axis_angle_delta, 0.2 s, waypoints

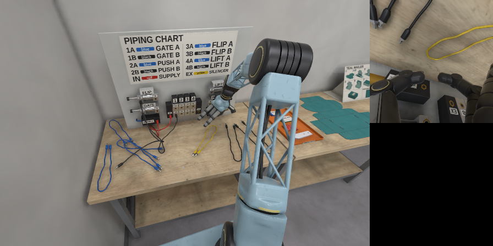R 783 -255 90, 21 14 -97, -37 93 5, 26, tips 0 -26 158, 30 125 157, 0 23 160, -30 125 157. Base. Head -16 40. Camera 22 179 750, 74 -21 -64, -28 -96 0

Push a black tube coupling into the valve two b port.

position: 0.1 0.0 -0.4; rotation: -0.46 -0.83 -0.33 0.4; gripper: 2.6; index: 0.0 0.0 0.0; middle: 0.0 0.0 0.0; ring: 0.0 0.0 0.0
base: 0.0 0.0 0.0
